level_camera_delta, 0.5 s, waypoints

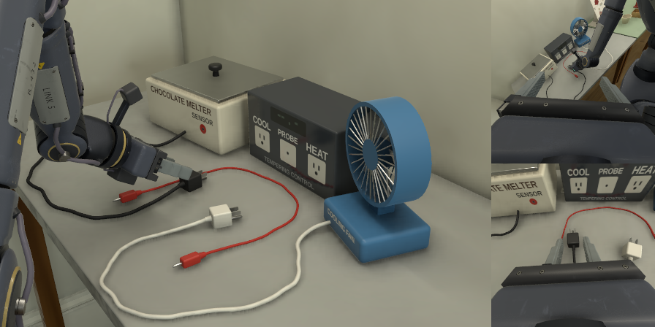R -136 467 899, 61 58 55, 67 0 -74, 39. L -500 137 851, 89 46 -1, -18 34 -92, 110. Camera 1347, -2 46 89, 100 4 0

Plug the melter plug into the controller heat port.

R517529515500500500500 L500500500500500500500
